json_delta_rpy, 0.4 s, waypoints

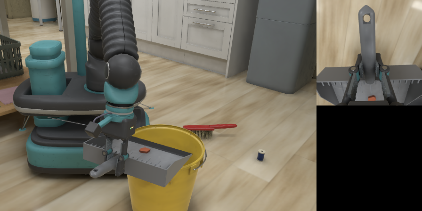R 149 -613 358, -9 -16 -98, -88 48 0, 20. Camera 205 -1216 798, 7 91 -42, 100 -5 4

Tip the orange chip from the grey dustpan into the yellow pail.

{"arm": {"position": {"x": -10.7, "y": -11.4, "z": -4.0}, "rotation": {"roll": 0.0, "pitch": -0.1, "yaw": -0.2}, "grip": 0.01}}
